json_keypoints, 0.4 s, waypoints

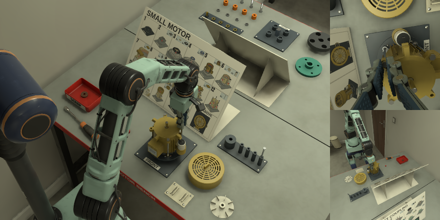R 507 101 179, 0 0 -100, -98 -18 0, 9. Base. Camera -235 -498 1458, 45 42 -78, 69 -72 1
{"arm": {"points": [506.9, 101.0, 299.2, 520.8, 103.7, 179.1, 492.5, 98.5, 179.2]}, "base": [0.0, 0.0, 0.000]}

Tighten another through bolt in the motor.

{"arm": {"points": [507.3, 102.7, 299.1, 514.9, 95.1, 179.2, 500.1, 108.5, 179.1]}}
